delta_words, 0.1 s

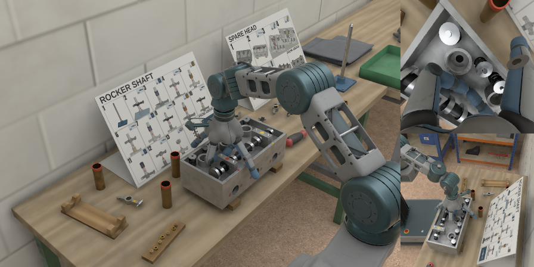R 57 825 1041, 0 100 0, 66 0 75, 2, tips 0 -10 128, 116 0 145, 0 11 128, -116 0 145. Base. Camera 908, -1 57 82, 100 1 0

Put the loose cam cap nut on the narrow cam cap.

R up 6 tipaway 0 close 2t500503498i493500505m500496497r507500505 B500500500
